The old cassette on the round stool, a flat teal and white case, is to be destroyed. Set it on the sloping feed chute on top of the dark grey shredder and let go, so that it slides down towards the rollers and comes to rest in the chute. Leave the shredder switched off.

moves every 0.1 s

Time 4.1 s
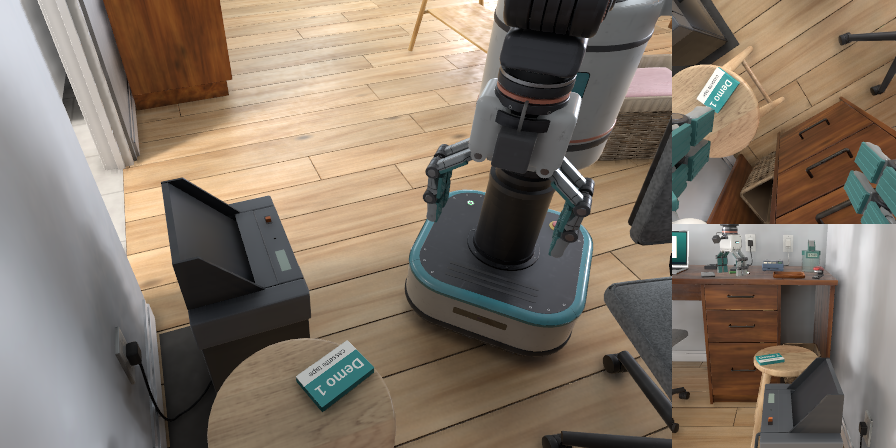C542 R543593353500600500590500457120e580453429

R500499501
R498502501500496500500
R494506500499490501500
R488513499498481502500
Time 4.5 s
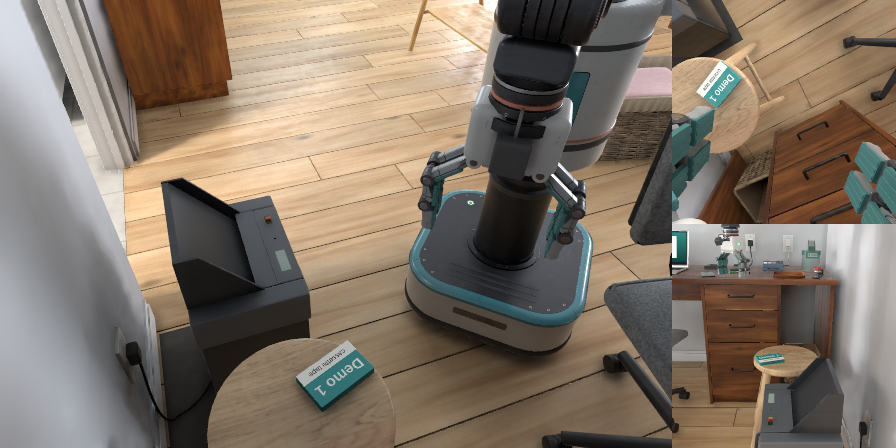C542 R541596353499600499595501468120e579454428

R483519499498473502500
R479524499498468503500
R477527501498464504500
R477528502498462505500
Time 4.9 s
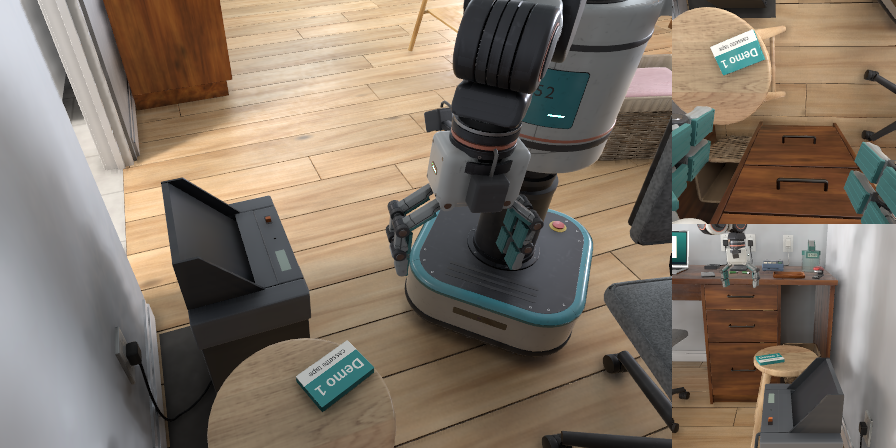C542 R532607352496600495598505518120e573462424

R477528502498462506472
R478528503499463507500
R478528504500463507500
R479528505501463507500
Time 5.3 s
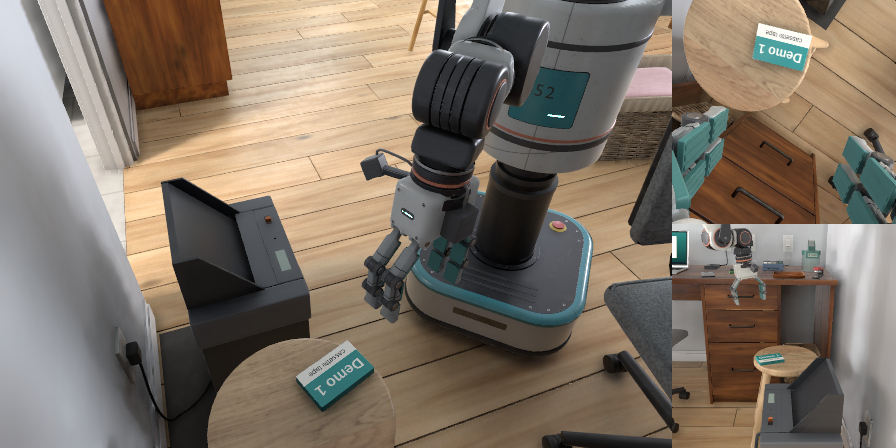C542 R522621353490599490571514569093e566471420

R479529506501463508500
R479529507502463508500
R481529508503463508500
R481530509503463509500
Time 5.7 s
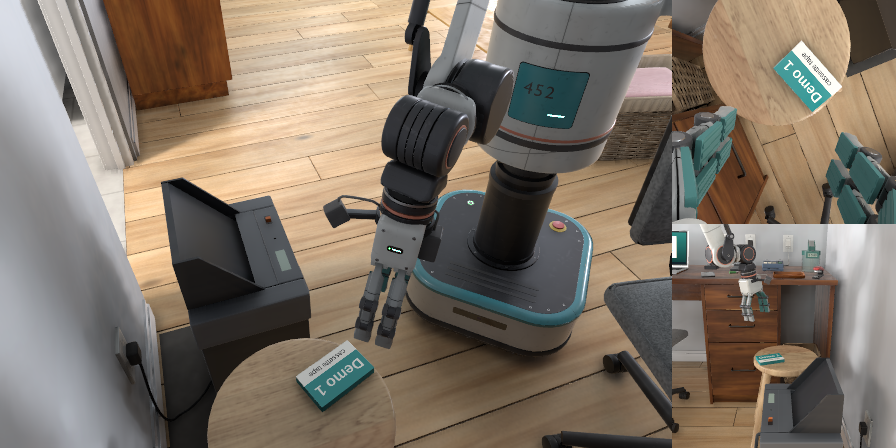C542 R513634356485598486520517596092e559482417

R481530510503463510500
R482531510504463510500
R483532512505464510500
R485533512505466510500
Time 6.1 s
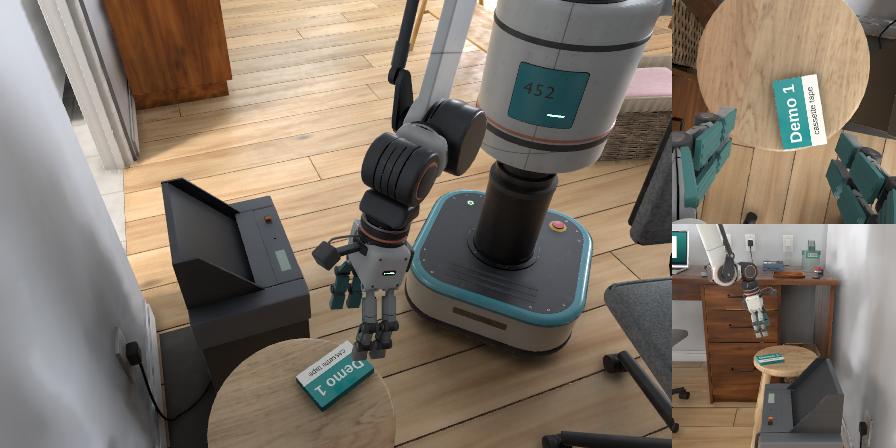C542 R505649360480596482464510593092e552495416

R487532512505469509500
R490528510504476507500
R495521506503486505500
R499512503502494503500
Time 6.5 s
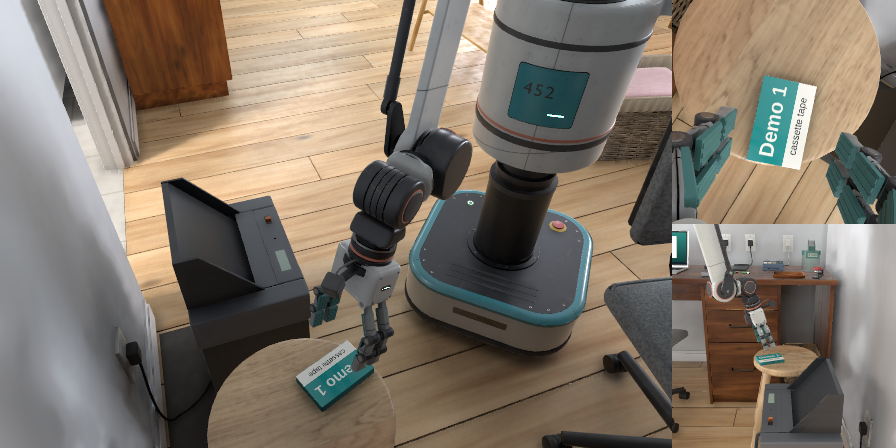C542 R501661364476595480437500577092e547507415

hold
R500499501
hold
hold
hold
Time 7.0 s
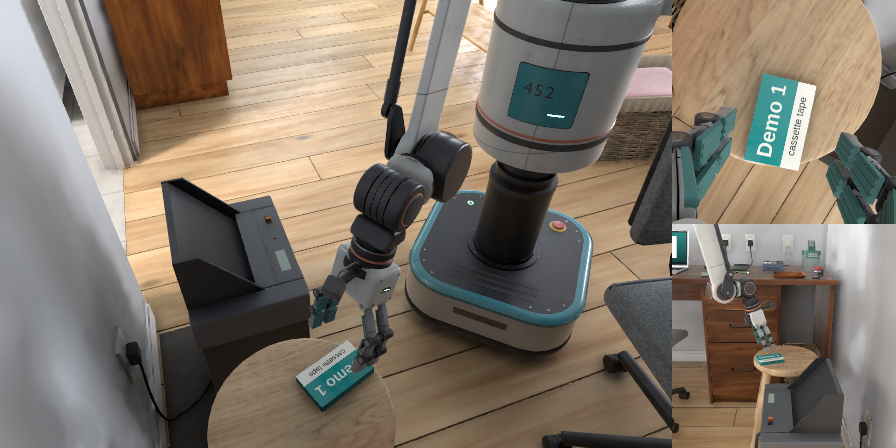C542 R501662364476595481436500577092e547508415

R501498500
R501497500
R501497501
hold
hold
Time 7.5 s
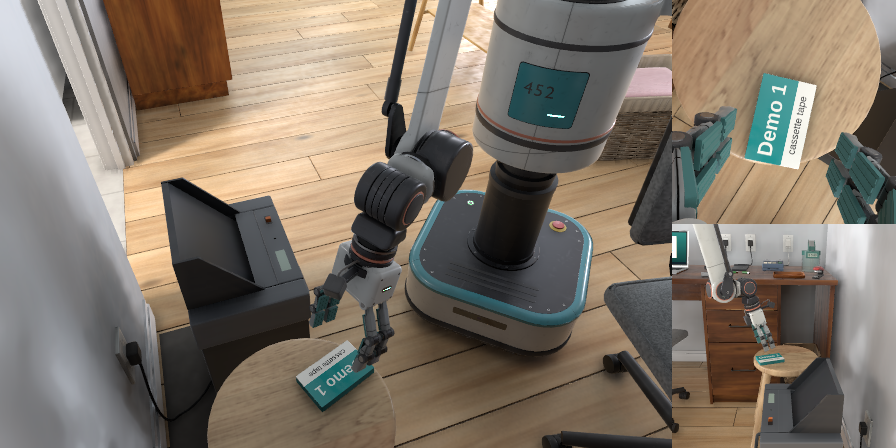C542 R501661364476595481436500577092e547507415

hold
R500501500
R500508500e499512500
R500516500e499520500
R501520500e500523500
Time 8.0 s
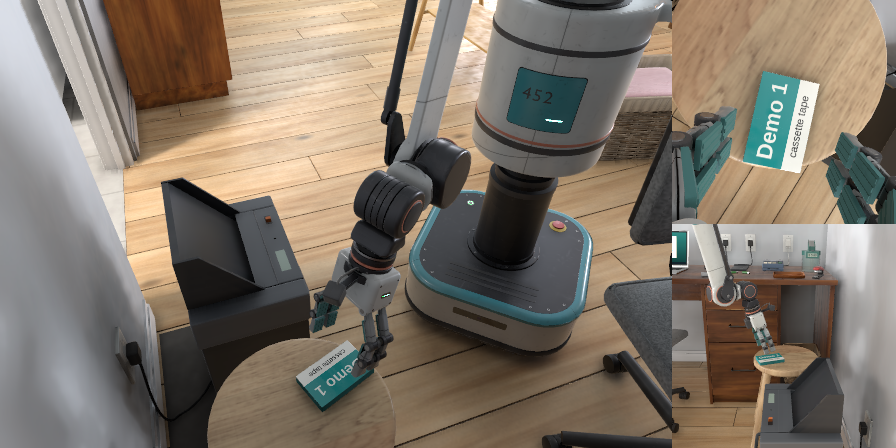C542 R501666364476595481436500577092e547512415

R501517501e499521500
R500511501e500515500
R500504501
hold
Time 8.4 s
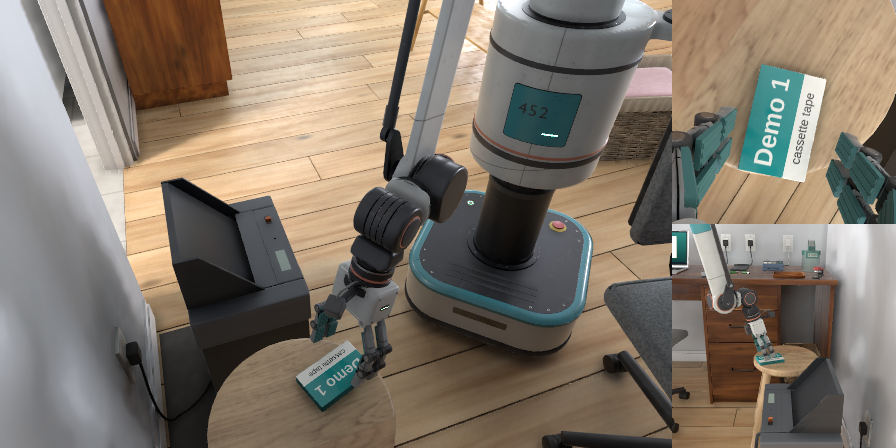C542 R501671364476595481436500577092e547518415

hold
hold
hold
R502505499
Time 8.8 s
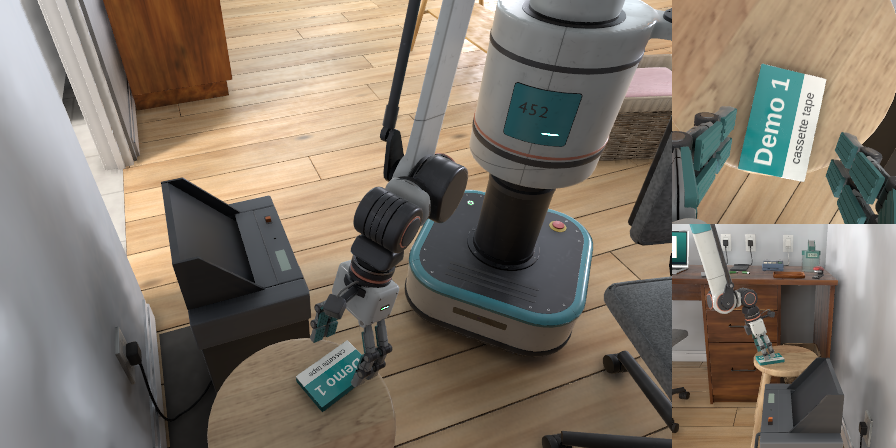C542 R501671364476595481436500577092e547518415

R503512498499500500500
R502512498
R501509499
hold
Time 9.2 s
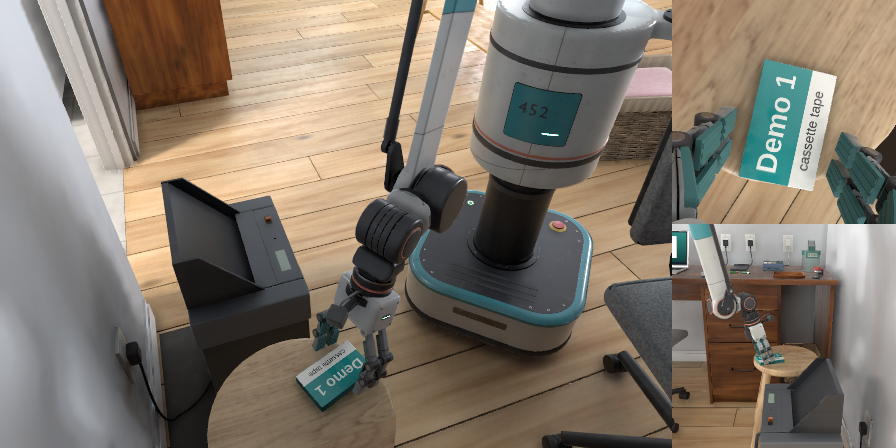C542 R502677363476595480436500577092e547523414

R500500501
R500499501500500499474
hold
hold
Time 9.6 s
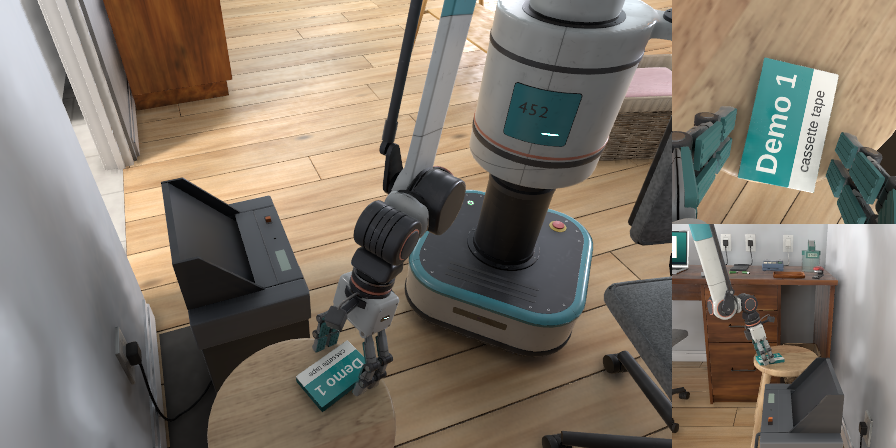C542 R502677363477595480436501577091e547523414

hold
hold
hold
hold
hold
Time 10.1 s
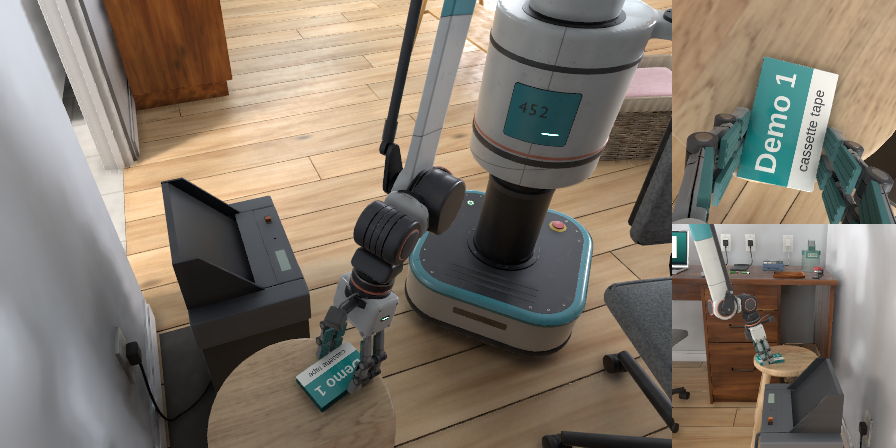C542 R502677363477595480436501577070e547523414

R500486500
R500473500
R501460501
R501454501
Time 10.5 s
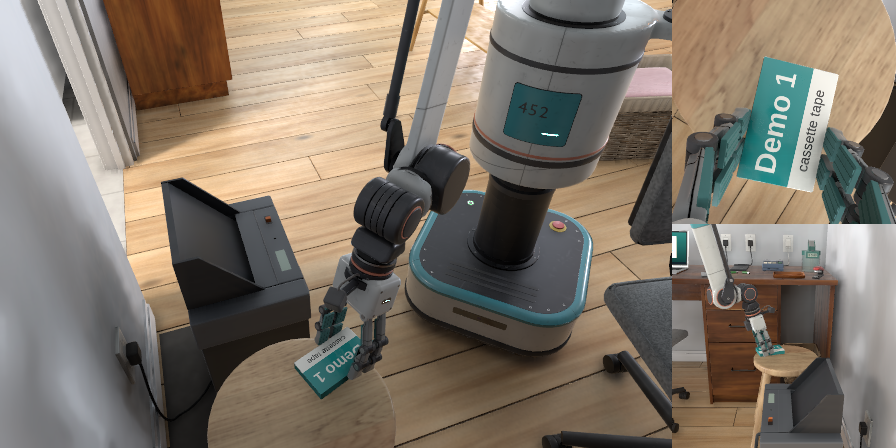C542 R502664363477595480436501577070e548513416

R500460501
R500472500
R500485500
hold
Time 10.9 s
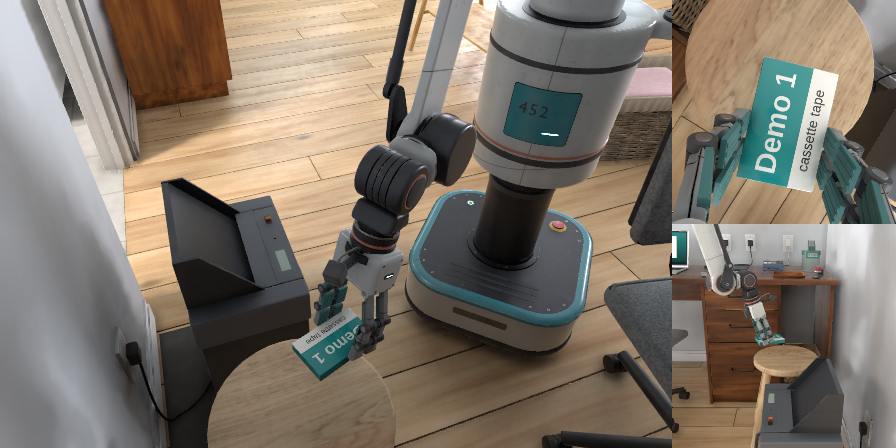C542 R502654363477595480436501577070e550502418

hold
hold
R497489501499503500500
R493478503498507500500
R484472509495518498500
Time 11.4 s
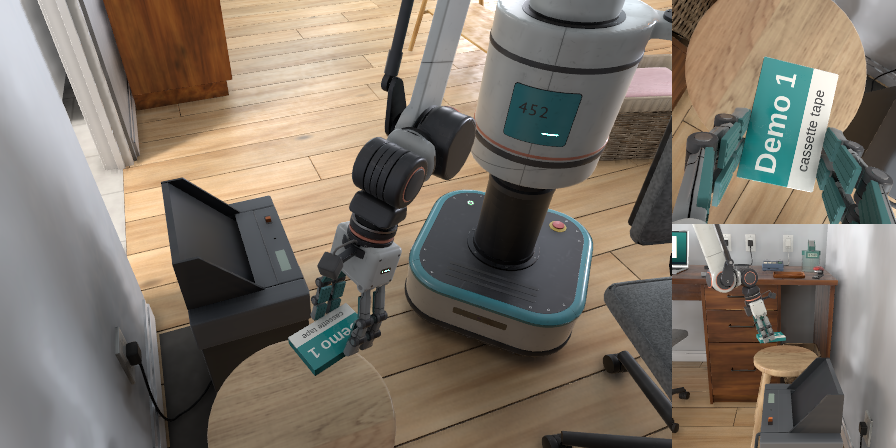C542 R500650364476595480441502580070e550498420

R475472514491529496500
R470476517489534495500
R468481520488537495500
R468485521488538495500
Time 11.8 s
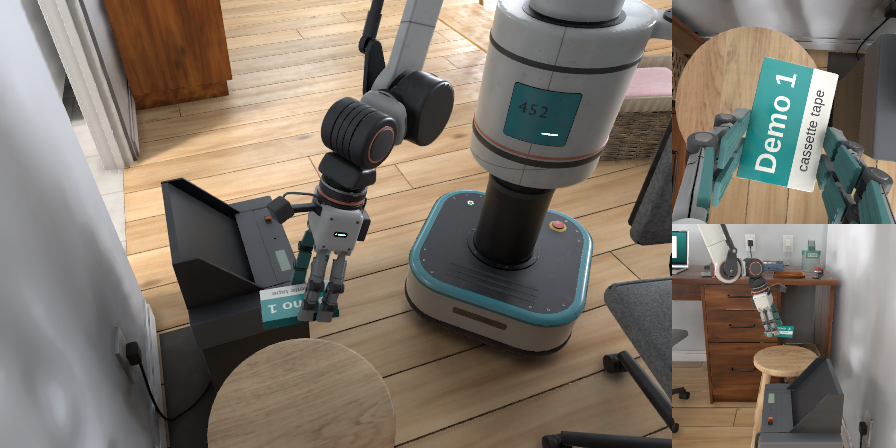C542 R487640371473594478487519597070e547491428

R468488522488538495500
R469491523487537495500
R470492524487537495500
R470493525487538495500
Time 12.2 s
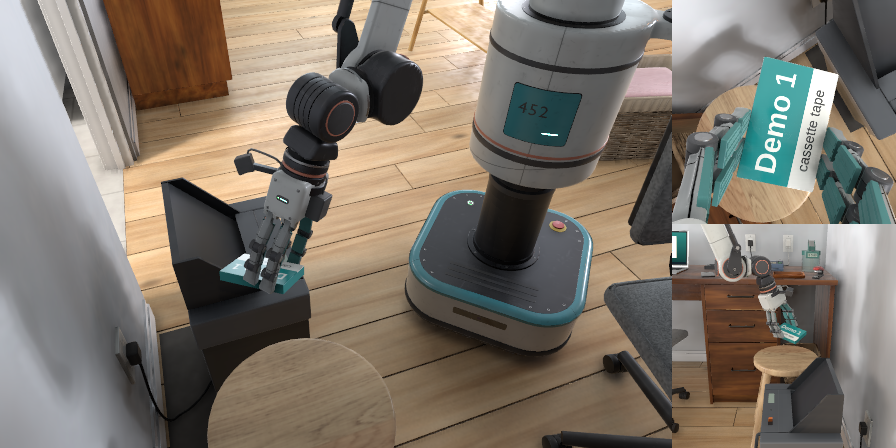C542 R473636381468592477543536583070e541489436

R470495526487538495500
R471496527486537495500
R472497528485537495500
R472499529485537495500
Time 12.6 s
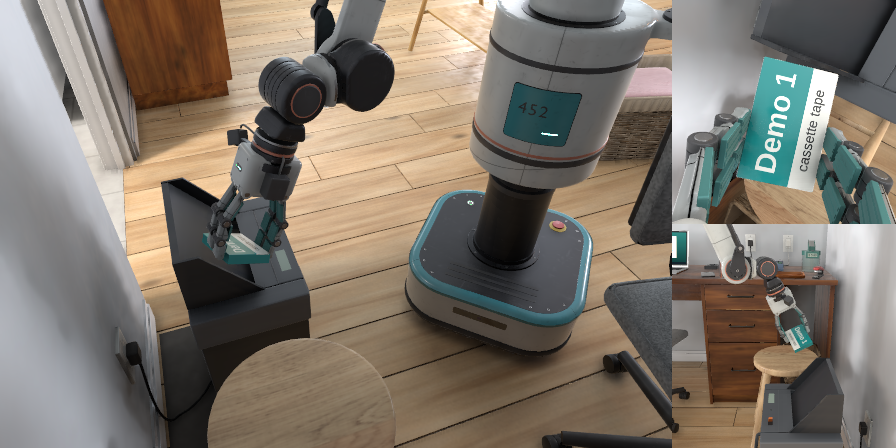C542 R460635392463590477583543536070e535489443

R472500529485537495500
R473501530485536495500
R474503531484536495500
R475505532483536496500
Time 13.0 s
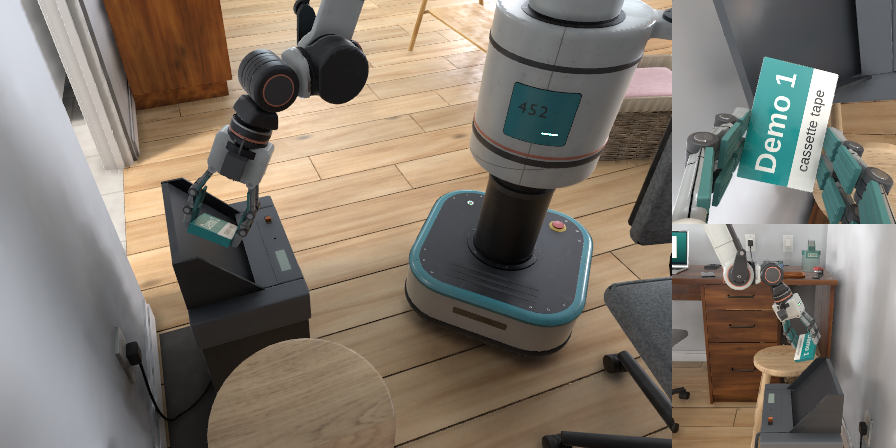C542 R447637405458588478590537477070e529492450

R475507533483536496500
R476511534483536495500
R477515534483536495500
R479522534483534496500
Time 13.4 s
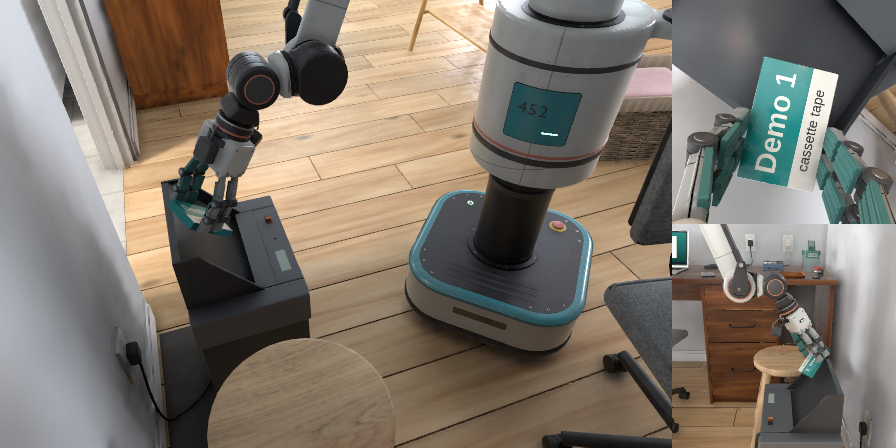C542 R436642420453586479564517425070e523499457

R483528532485531497500
R489528523489522498500
R496524513494512499500
R500516506
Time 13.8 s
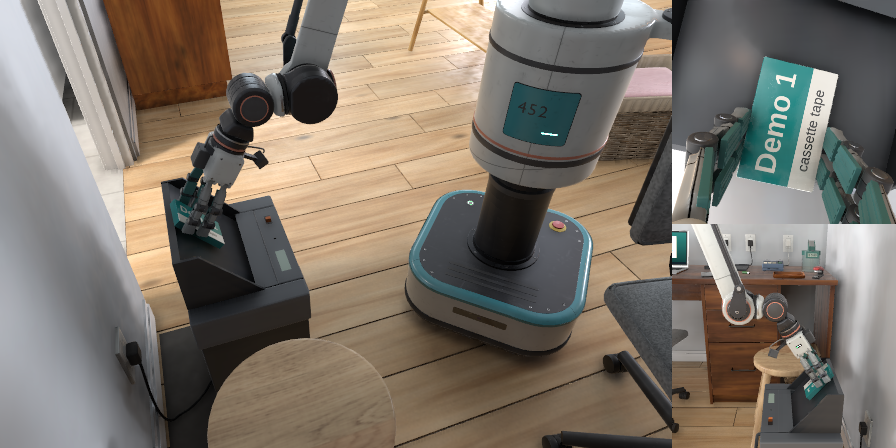C542 R430655430449584481535500406070e517511461

R502508502500501500500
R502503500
R500501499
hold
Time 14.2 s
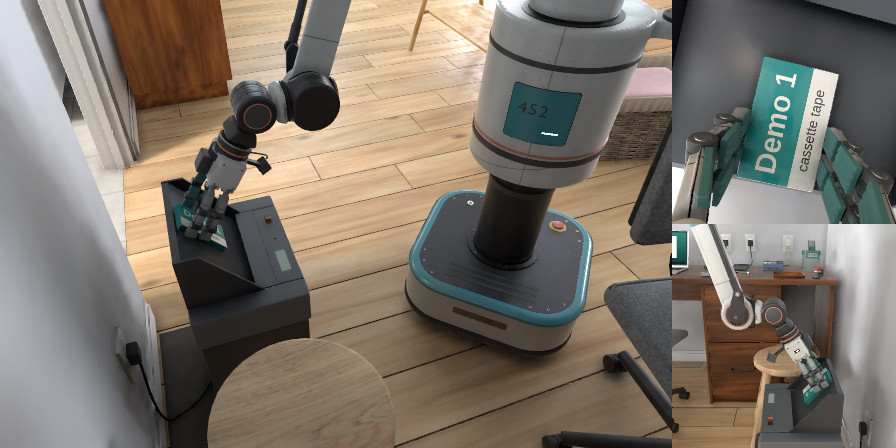C542 R430657431449584482533500406070e516513461

hold
R499500499499499500523
hold
hold
R501498499
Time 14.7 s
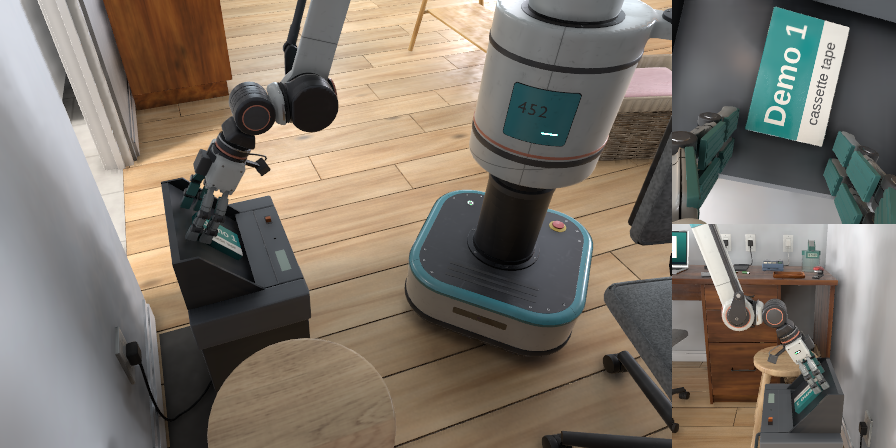C542 R430658431449584482534500406093e516514461

hold
hold
R501492500500500500527
R501482500
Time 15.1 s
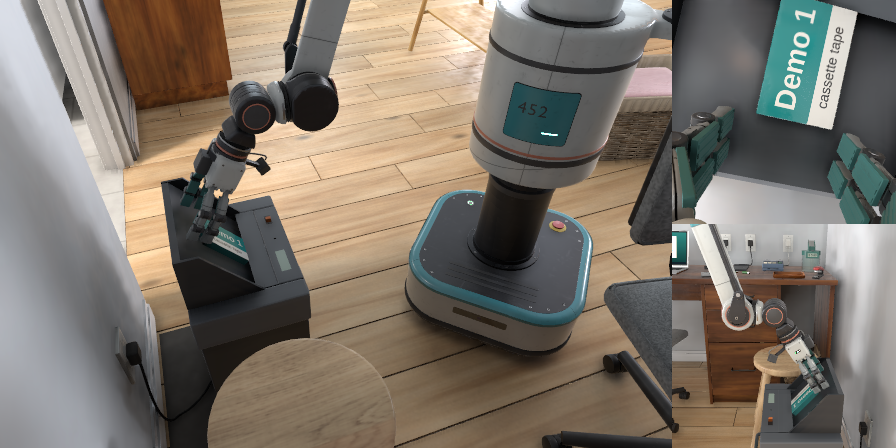C542 R430657430449584481534500406102e516512461

R503467501
R506453502
R511447504
R516448506
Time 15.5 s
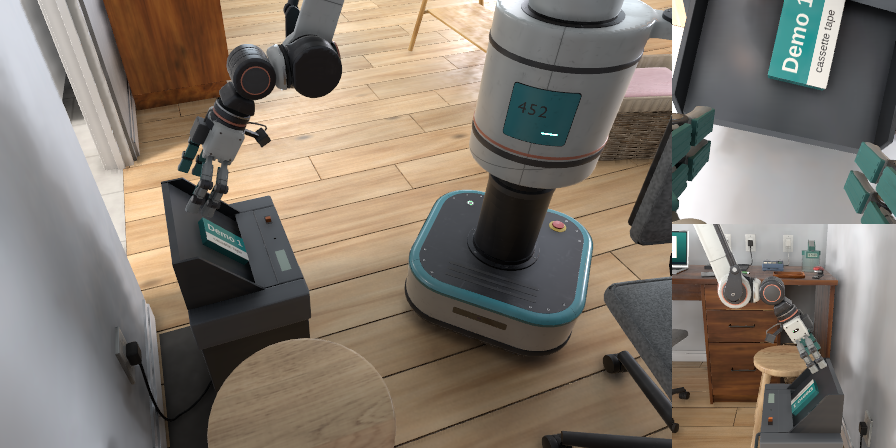C542 R433639431449584481534500406120e522496463

R517457506
R514470505
R509483503
hold
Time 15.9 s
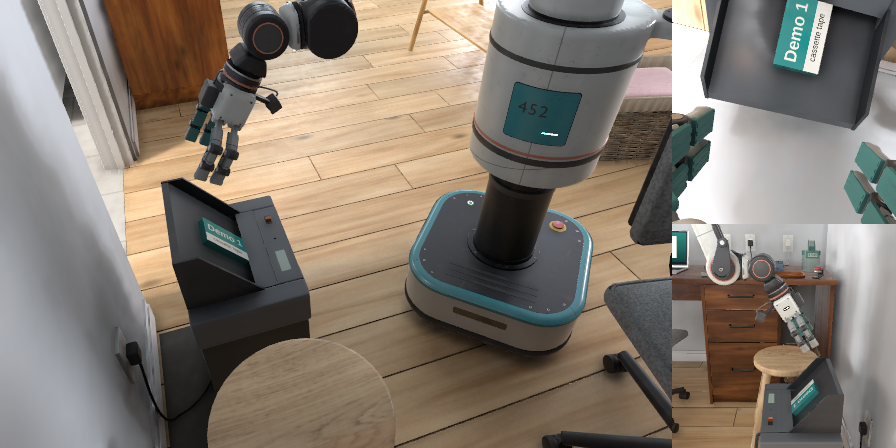C542 R438625433449584481534500406120e528483466

R501497500
hold
hold
hold
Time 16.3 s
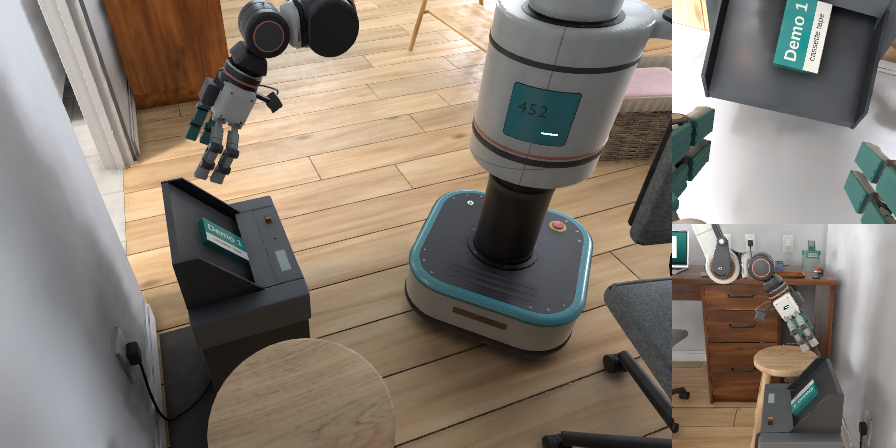C542 R438625433449584481534500406120e529482466

hold
hold
hold
hold
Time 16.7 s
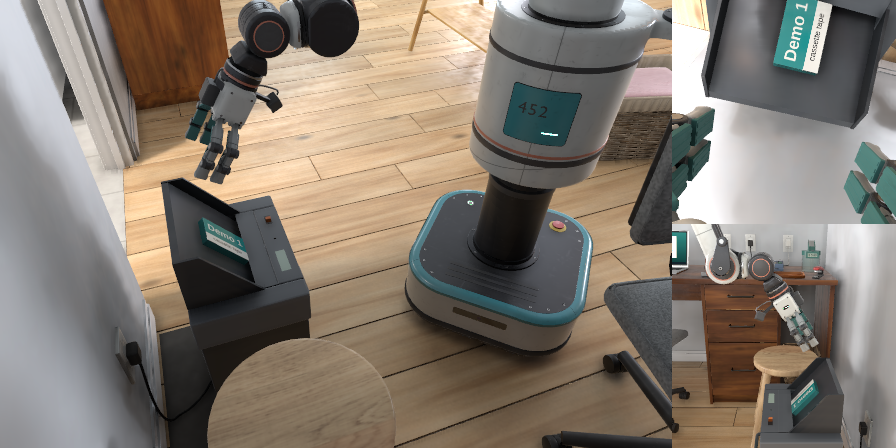C542 R438625433449584481534500406120e529482466

done
